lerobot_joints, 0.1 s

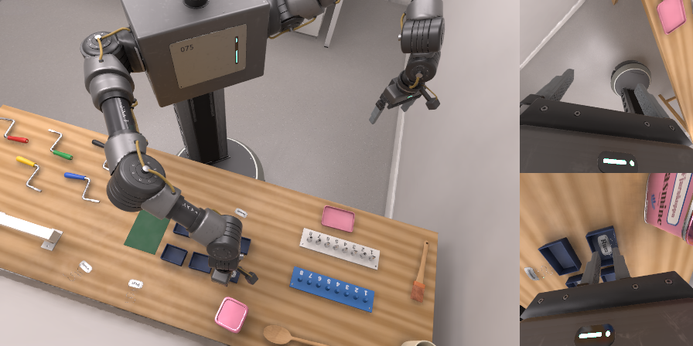R joints 93 8 -126 63 -59 18 -77, 630 -165 48, 0 0 -100, 72 -69 0, 23. L joints -29 132 23 113 -63 27 139, 442 453 291, 0 0 -100, 0 -100 0, 110. Torso joints 770. Base. Camera 818 -209 1100, -38 23 -89, 42 91 6
{"right_j1.pos": 92.8, "right_j2.pos": 8.4, "right_j3.pos": -125.6, "right_j4.pos": 63.1, "right_j5.pos": -58.6, "right_j6.pos": 17.5, "right_j7.pos": -77.1, "right_grip.pos": 21, "left_j1.pos": -28.9, "left_j2.pos": 131.8, "left_j3.pos": 22.7, "left_j4.pos": 113.2, "left_j5.pos": -62.6, "left_j6.pos": 27.4, "left_j7.pos": 139.0, "left_grip.pos": 100, "t1.pos": 769.7, "forward.pos": 0.0, "left.pos": 0.0, "turn_left.pos": 0.0}

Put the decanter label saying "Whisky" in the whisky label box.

{"right_j1.pos": 97.5, "right_j2.pos": 15.1, "right_j3.pos": -123.2, "right_j4.pos": 73.3, "right_j5.pos": -61.4, "right_j6.pos": 15.5, "right_j7.pos": -73.9, "right_grip.pos": 21, "left_j1.pos": -28.9, "left_j2.pos": 131.9, "left_j3.pos": 22.8, "left_j4.pos": 113.3, "left_j5.pos": -62.6, "left_j6.pos": 27.4, "left_j7.pos": 139.1, "left_grip.pos": 100, "t1.pos": 769.6, "forward.pos": 0.0, "left.pos": 0.0, "turn_left.pos": 0.0}
